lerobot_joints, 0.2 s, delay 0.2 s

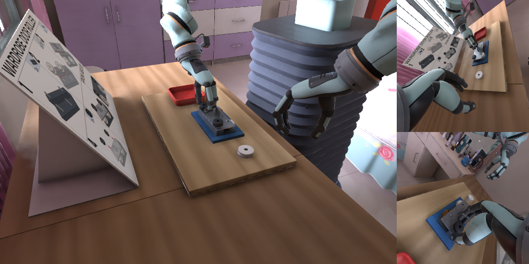R joints 77 26 -89 74 111 -40 -25, 478 55 57, 0 0 -100, 5 100 0, 30, tips 12 18 105, 20 60 105, 5 61 105. L joints 23 30 16 97 101 -121 -9, 472 334 130, 0 0 -100, -54 84 0, 33, tips 12 -17 105, 20 -62 105, 5 -62 105. Torso joints 253. Base. Camera 838 569 392, -46 -69 -55, -83 56 0
{"right_j1.pos": 77.2, "right_j2.pos": 25.9, "right_j3.pos": -88.8, "right_j4.pos": 74.0, "right_j5.pos": 111.3, "right_j6.pos": -39.7, "right_j7.pos": -24.9, "right_grip.pos": 38, "right_thumb_x.pos": 12.5, "right_thumb_y.pos": 17.7, "right_thumb_z.pos": 104.7, "right_index_x.pos": 19.8, "right_index_y.pos": 60.3, "right_index_z.pos": 105.2, "right_middle_x.pos": 4.9, "right_middle_y.pos": 61.3, "right_middle_z.pos": 105.4, "left_j1.pos": 23.2, "left_j2.pos": 30.0, "left_j3.pos": 15.9, "left_j4.pos": 96.9, "left_j5.pos": 101.0, "left_j6.pos": -121.2, "left_j7.pos": -9.5, "left_grip.pos": 41, "left_thumb_x.pos": 12.4, "left_thumb_y.pos": -16.6, "left_thumb_z.pos": 104.7, "left_index_x.pos": 20.1, "left_index_y.pos": -62.1, "left_index_z.pos": 105.3, "left_middle_x.pos": 5.2, "left_middle_y.pos": -62.1, "left_middle_z.pos": 105.4, "t1.pos": 253.5, "forward.pos": 0.0, "left.pos": 0.0, "turn_left.pos": 0.0}

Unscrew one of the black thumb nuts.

{"right_j1.pos": 79.9, "right_j2.pos": 27.9, "right_j3.pos": -94.8, "right_j4.pos": 85.9, "right_j5.pos": 64.3, "right_j6.pos": -36.2, "right_j7.pos": 45.0, "right_grip.pos": 38, "right_thumb_x.pos": 12.2, "right_thumb_y.pos": 17.4, "right_thumb_z.pos": 104.2, "right_index_x.pos": 19.9, "right_index_y.pos": 60.7, "right_index_z.pos": 105.2, "right_middle_x.pos": 4.8, "right_middle_y.pos": 61.9, "right_middle_z.pos": 104.8, "left_j1.pos": 23.1, "left_j2.pos": 29.8, "left_j3.pos": 15.9, "left_j4.pos": 96.8, "left_j5.pos": 100.8, "left_j6.pos": -121.2, "left_j7.pos": -9.7, "left_grip.pos": 41, "left_thumb_x.pos": 12.3, "left_thumb_y.pos": -16.4, "left_thumb_z.pos": 104.7, "left_index_x.pos": 20.3, "left_index_y.pos": -62.6, "left_index_z.pos": 105.5, "left_middle_x.pos": 5.0, "left_middle_y.pos": -62.5, "left_middle_z.pos": 105.0, "t1.pos": 254.3, "forward.pos": 0.2, "left.pos": 0.0, "turn_left.pos": 0.0}
